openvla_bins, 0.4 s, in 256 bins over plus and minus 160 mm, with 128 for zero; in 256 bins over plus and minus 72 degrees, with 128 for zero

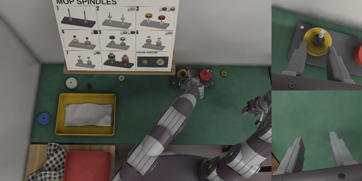R 550 107 1182, 0 33 94, -98 -18 7, 49. L 256 -69 1295, -4 -32 95, 100 -6 2, 38. Base. Camera 1287, -1 -32 -95

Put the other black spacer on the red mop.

128 128 128 128 128 128 134 107 152 118 128 128 127 102 128 128 128
